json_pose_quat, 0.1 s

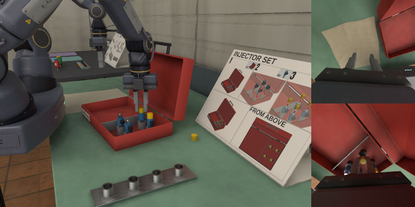R 448 -20 81, 0 0 -100, 96 -27 0, 18. L 310 310 183, -1 0 -100, -9 -100 0, 40. Base. Camera 364 -840 382, 15 93 -33, 99 -17 -1
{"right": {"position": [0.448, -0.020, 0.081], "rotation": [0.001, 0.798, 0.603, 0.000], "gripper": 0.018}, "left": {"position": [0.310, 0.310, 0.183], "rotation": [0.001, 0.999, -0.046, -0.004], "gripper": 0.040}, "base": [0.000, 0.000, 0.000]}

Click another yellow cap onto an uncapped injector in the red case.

{"right": {"position": [0.447, -0.020, 0.070], "rotation": [0.000, 0.797, 0.603, -0.001], "gripper": 0.010}, "left": {"position": [0.310, 0.310, 0.182]}}
